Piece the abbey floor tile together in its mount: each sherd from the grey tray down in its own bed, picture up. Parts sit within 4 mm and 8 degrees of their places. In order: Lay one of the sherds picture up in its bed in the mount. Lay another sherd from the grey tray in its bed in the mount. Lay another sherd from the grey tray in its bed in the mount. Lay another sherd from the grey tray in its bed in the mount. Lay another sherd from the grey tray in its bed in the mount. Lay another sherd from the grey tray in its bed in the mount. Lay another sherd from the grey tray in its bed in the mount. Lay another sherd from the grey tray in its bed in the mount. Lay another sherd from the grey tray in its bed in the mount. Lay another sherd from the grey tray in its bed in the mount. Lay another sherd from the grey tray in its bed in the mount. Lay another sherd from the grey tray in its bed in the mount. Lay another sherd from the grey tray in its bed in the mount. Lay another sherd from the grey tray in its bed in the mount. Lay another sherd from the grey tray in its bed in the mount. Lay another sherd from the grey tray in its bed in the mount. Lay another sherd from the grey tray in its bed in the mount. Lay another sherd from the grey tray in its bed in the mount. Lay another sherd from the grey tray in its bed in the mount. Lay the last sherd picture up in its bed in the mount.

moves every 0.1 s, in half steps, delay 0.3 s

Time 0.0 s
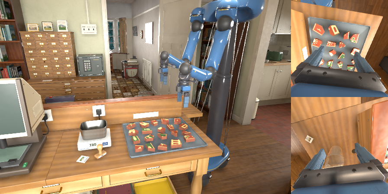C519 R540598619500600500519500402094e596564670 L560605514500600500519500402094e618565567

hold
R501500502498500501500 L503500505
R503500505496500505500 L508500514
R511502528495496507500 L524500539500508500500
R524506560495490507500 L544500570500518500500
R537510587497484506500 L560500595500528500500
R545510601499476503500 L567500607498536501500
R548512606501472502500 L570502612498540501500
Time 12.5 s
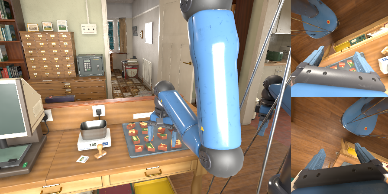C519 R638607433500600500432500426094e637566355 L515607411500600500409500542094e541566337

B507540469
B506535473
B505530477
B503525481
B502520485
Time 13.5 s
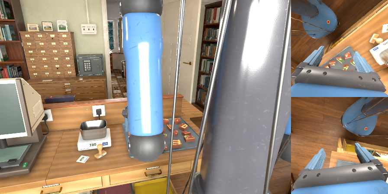C519 R614607423500600500419500442094e596566347 L489607427500600500420500560094e499566350

R494500506500500500460 L502500508
R479500516500498500460 L499500523
R454500537500494500461 L499500556503502498500
R430500560500488500500 L503502588507502496500
R416502575500480500500 L507502611508504493500
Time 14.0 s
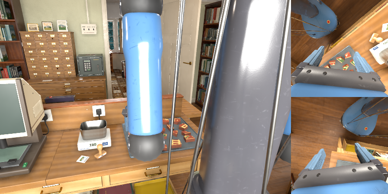C519 R613607424500600500419500442083e598567348 L490607428500600500420500560083e499567352

R408502581501474502500 L508500621511506491500
R405502583499472503500 L509500623512506489500
R404502582498470501500 L507500622514506488500
R403500580501470502500 L506500621515506489500
R403500580501470502500 L506500621515506489500
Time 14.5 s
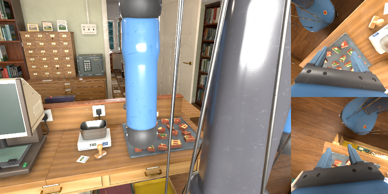C519 R595607439501600500428500431051e605570363 L491607452505600506422500563076e496571372

R404500582501470502500 L507500620514508488500
R405502583501470502500 L508500621514508488500
R405502583501470502500 L509500623514506488500
R404500582501470502500 L507500622514506488500
R404500582501472502500 L506498621515506489500
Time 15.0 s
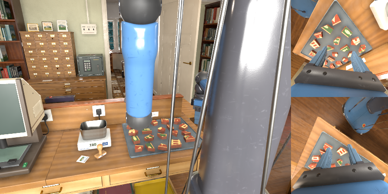C519 R569608462501600499450500413051e597570390 L493607485516597517426501568076e493569398

R405502581501474502500 L506498618513504490500
R414502576501480502500 L508502608509504492500
R424504565501486502500 L505504596506504494500
R445508549 L503506571
R465510531 L502508545
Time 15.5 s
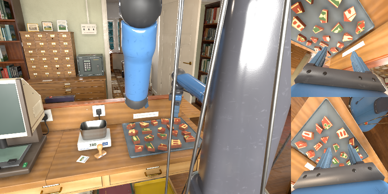C519 R542609484500600499475499403051e581559415 L495607519528592526430500572076e489559424

R484506516 L502506520
R496502505 L501502506503498501500
R500500500
hold
hold
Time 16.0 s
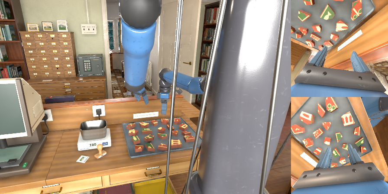C519 R529611496500600499481499402051e571547428 L496609536531591528432501573076e488547440

hold
hold
hold
R502502499 L501502497
R502512499e498512501 L501512497e500514500
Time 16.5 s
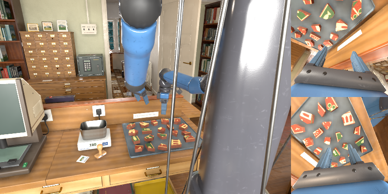C519 R529611496500600500481500402051e571547428 L496609536530591529431500573076e488547440

R500528500e498528501 L500526500e498530501
R500540500e498540501 L500540500e499540503
R498550501e498540501 L499550503e499538503
R500550500e498538501 L500550500e499538503
R500538500e498538501 L500538500e500538500
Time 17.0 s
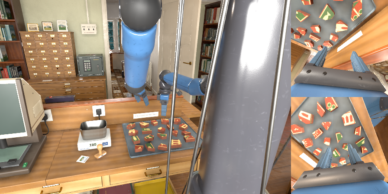C519 R529614496500600500481500402051e571550428 L496613536530591529431500573076e488550440

R502534499e500538500 L500534500e500540500
R501538497e500540500 L500538500e498540501
R499540498e498540501 L501540497e500540500
R500536500e498538501 L500536500e500540500
R500538500e498538501 L500538500e500540500
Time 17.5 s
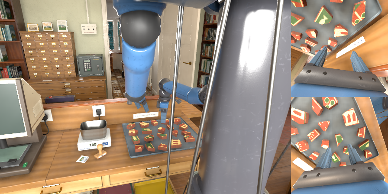C519 R529627496500600500481500402051e571561428 L496625536530591529431500573076e488561440

R500538500e500538500 L500538500e500540500
R500534500e498538501 L500534500e500540500
R500526500e500540500 L500526500e499540498
R502514499e500528500 Le499528498
L501502497
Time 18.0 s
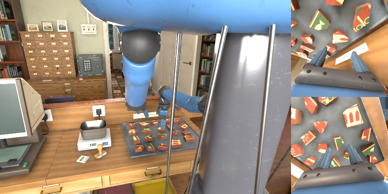C519 R529638496500600500481500402051e571572428 L496636536530591529431500573076e488572440

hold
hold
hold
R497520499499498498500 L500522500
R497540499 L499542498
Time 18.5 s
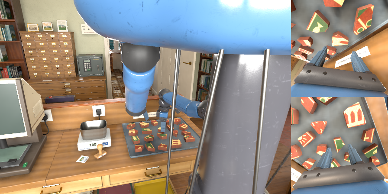C519 R529641496500600500481500402051e571577428 L496640536530591529431500573076e488578440

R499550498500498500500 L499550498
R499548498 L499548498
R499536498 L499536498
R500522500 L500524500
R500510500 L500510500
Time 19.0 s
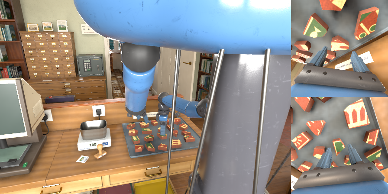C519 R529648496500600499482499402051e570576429 L496647536530591529431500573076e488576441

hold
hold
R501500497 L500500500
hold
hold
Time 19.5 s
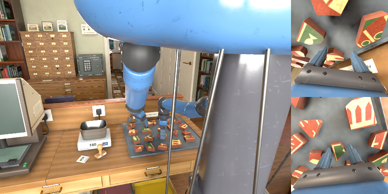C519 R528654496500600499482499402051e569574430 L496653536530591529431500573076e488574443

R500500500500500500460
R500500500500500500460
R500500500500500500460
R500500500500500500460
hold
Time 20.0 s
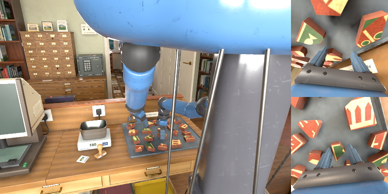C519 R528654496500600499482499402049e569575430 L496653536530591529431500573076e488574443

hold
R500498500 L500498500
R500490500 L500492500
R500476500 L500480500
R503446498 L500452500502502499500
R509420492500504500500 L504426500503504496500
R531420473500518500500 L515420503503512494500
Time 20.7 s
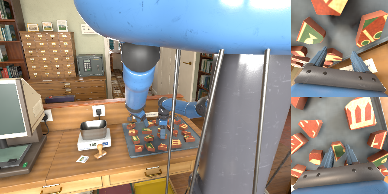C519 R528653496500600499482499402038e569575430 L496652536530591529431500573076e488575443

R555434451500534500500 L525428509507520492500
R577462434500550500500 L536462514507518492500
R590484427499562498500 L538498515505512493500
R594496422499566498500 L526516510503506496500
R592498423500568500500 L512520505
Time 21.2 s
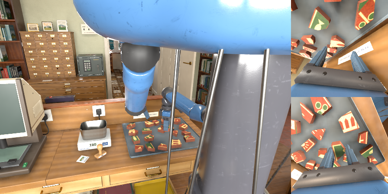C519 R537635488499600501465500406038e579587417 L500634537538588529439500579076e488576441

R592500423501568502500 L504514503
R592500423504568503500 L502508499
R592500423504568503500
R594500422502568503500
R594500422501568502500
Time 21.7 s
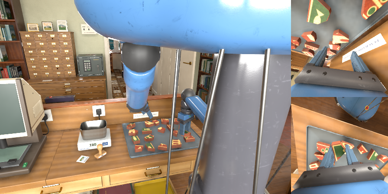C519 R559633470499600502420500439038e592597399 L505638539541587529442500582076e489574444

R592500423498568501500
R592498423498568501500
R592498423497568499500
R591500421496564497500
R588500423495556498500
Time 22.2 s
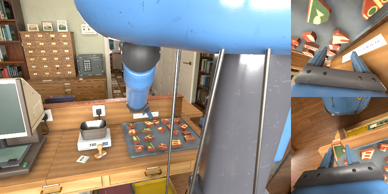C519 R587633447498600505400498505038e605601368 L505638539541587529442500582076e489574444

R577500434496540500500
R562500447496522497500
R540500466496508497500
R522500483496502500500
hold
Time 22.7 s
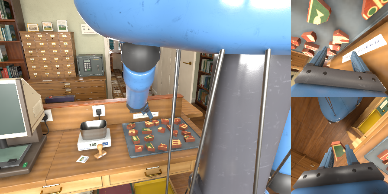C519 R608632428499600502413498550038e601598351 L505638539541587529442500582076e489574444

hold
hold
hold
R499504498 L500502500
R500514500e501516497 L500514500e501514502
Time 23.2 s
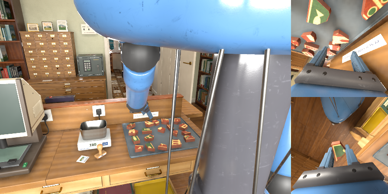C519 R614632424500600500415500553038e597597349 L505638539541587529442500582076e489574444

R500524500e500528500 L500524500e500528500
R500522500e500528500 L500524500e500528500
R500510500e500514500 Le500512500
hold
hold
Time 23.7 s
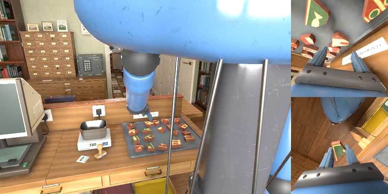C519 R614636423500600500415500553038e597600349 L505642539541587529442500582076e489577444

hold
hold
L500516500500502500500
L499532498
L499538498
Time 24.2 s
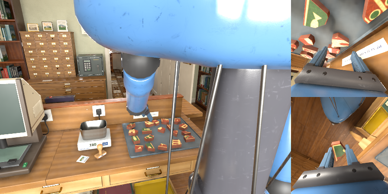C519 R614637423500600500415500553038e597602349 L505642539541587529442500582076e489579444

L500536500
L500528500
L499518498
hold
hold
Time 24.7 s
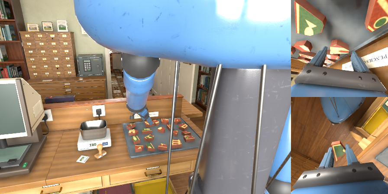C519 R614637424500600500415500553038e597602349 L505651539541587528443500582076e488576446

L500500500
hold
hold
L502500499500500500460
L502500499500500500460
L499500498500500500460
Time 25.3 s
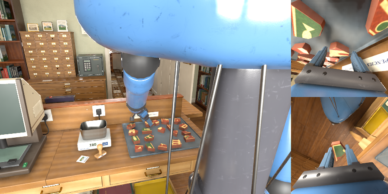C519 R614637424500600500415500553038e597602349 L505653539541587529443500582076e488574447

L499498498500500500460
L500500500500500500490
L501500502500500500460
L500500500500500500464
hold
hold
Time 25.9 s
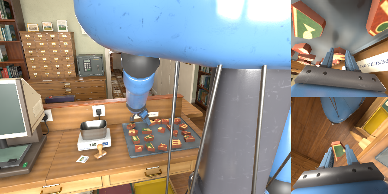C519 R614637423500600500415500553038e597602349 L505653539541587529443500582036e488575447

hold
hold
hold
hold
hold
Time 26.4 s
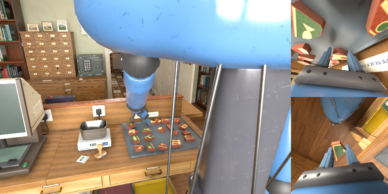C519 R614637423500600500415500553038e597602349 L505653539541587529443500582051e488575447

hold
hold
L500504504
L502496503
L502482503
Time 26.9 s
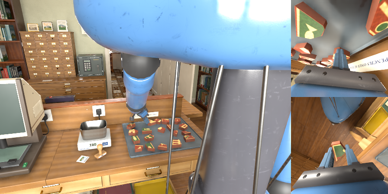C519 R614637423500600500415500553038e597602349 L505652538541586529443500582000e488575447

L500452496
L497430483498498501500
L493444458497488504500
L490468437496478505500
L488482422494472506500
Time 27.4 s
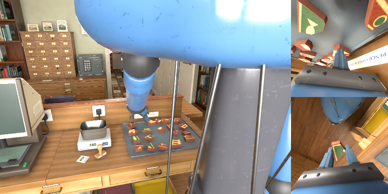C519 R614637424500600500415500553038e597602349 L505647539541587529443500582000e489578444

L485488408491458508500
L479498388487442510500
L476502376483432510500
L477500369480430509500
L478500366479428507500
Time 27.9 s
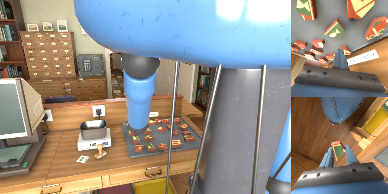C519 R614637424500600500415500553038e597602349 L501637518526591533422500562000e493598416

L478502366480428505500
L479502365478430501500
L481502364478430498500
L481500364479428496500
L483500363480428493500
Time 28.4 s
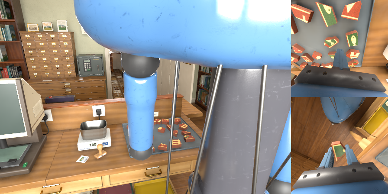C519 R614637423500600500415500553038e597602349 L496637486502596527400500507000e495605394

L484500365481432490500
L485500366485436490500
L487500383491452491500
L490500405493472495500
L493500435494488497500
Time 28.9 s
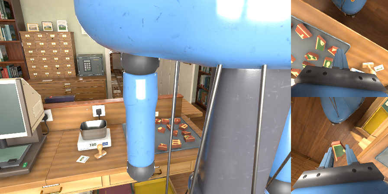C519 R614637423500600500415500553038e597602349 L491637449496600507417501444000e496605370

L498500467495496498500
L498500488
hold
L500500500
hold
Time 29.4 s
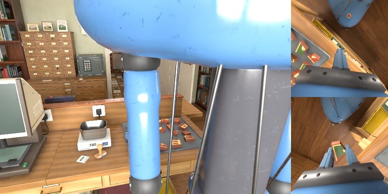C519 R614637423500600500415500553038e597602349 L488637427500600500433500425000e499601351

hold
B505502494
B514504484
B522506474
B525506472
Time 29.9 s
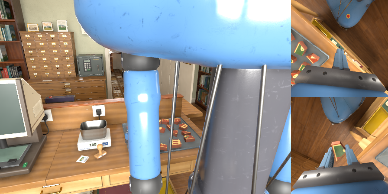C519 R614637423500600500415500553038e597602349 L488637427500600500433500425000e499601351

B522505476
B512503487
hold
R500496488502500499500
hold
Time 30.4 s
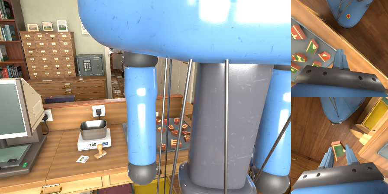C519 R616637429500600500420500560038e594602356 L492637443500600500427500431000e497601366

hold
hold
hold
hold
R501498497
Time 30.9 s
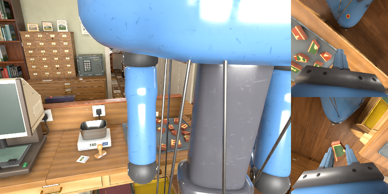C519 R617637427500600500420500560038e594602355 L492637442500600500427500432000e497601366

hold
L499500498500500500512
L500500509
L504500519503500501500
L507500544505502502500
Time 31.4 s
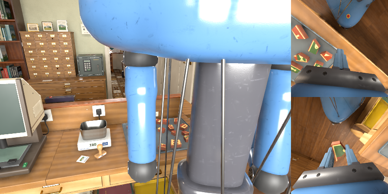C519 R617637428500600500420500560038e594602356 L492637443500600500427500432000e497601367

L512498574506506503500
L516498599508512507500
L517498612509516509500
L518498618510516510500
L518498618513518511500
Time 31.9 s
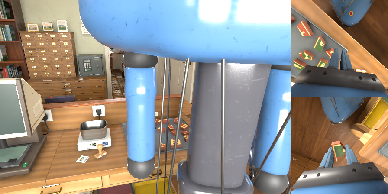C519 R617637428500600500420500560038e594602356 L494637453499600503426501433012e495604375

L518496618515518510500
L518496618514518508500
L518496618516518507500
L518498618517518509500
L518498618517518509500
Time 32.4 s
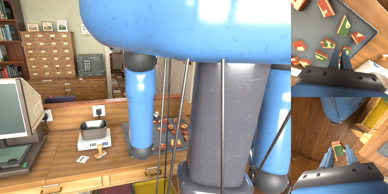C519 R617637429500600500420500560038e594602356 L499637485490598514416500446012e496606401

L518496618517520506500
L518498618517518506500
L520500617516518505500
L518504609514514504500
L515512597510508501500
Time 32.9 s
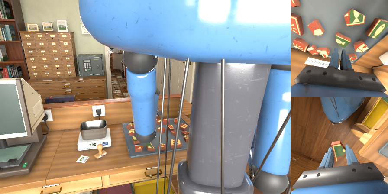C519 R617637429500600500420500560038e594602356 L504636518487595530408500461012e500601424

L511518569
L504518537
L501514513
L499508503
hold
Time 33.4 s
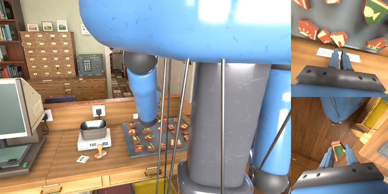C519 R617637429500600500420500560038e594602356 L509638545488591540404500471012e503592443

hold
hold
hold
hold
L498512501
L498526501
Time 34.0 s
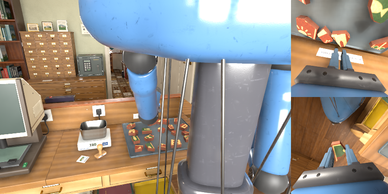C519 R617637429500600500420500560038e594602356 L509640547488591541404500471012e503591444

L498532501
L498534501
L498530501
L500522500
L500512500
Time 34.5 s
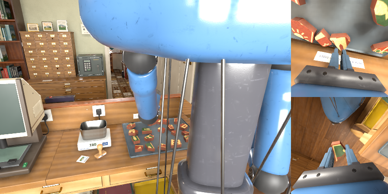C519 R617637429500600500420500560038e594602356 L509646547488591540404500471012e503591444

L500506500
L500504496
L500502491
L499502482
L499502473
